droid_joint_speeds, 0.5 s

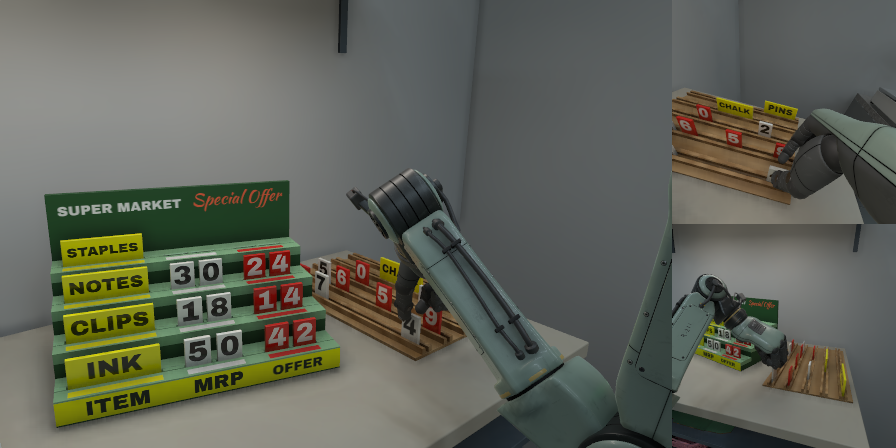R joints -24 -1 131 -45 -108 85, 501 24 70, 39 6 -92, 22 -98 3, 5, tips 19 39 149, 21 73 150, 8 53 90, -14 49 79. Torso joints 633. Base. Camera -169 424 416, 90 -35 -27, -36 -93 3

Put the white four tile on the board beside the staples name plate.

[0.00, -0.04, -0.05, 0.02, 0.07, 0.07, 1.00, 0.000, 0.011, 0.000, 0.002, -0.017, 0.001, 0.000, 0.000, 0.000, 0.000, 0.000, 0.000, 0.000, 0.000, 0.000, 0.000]
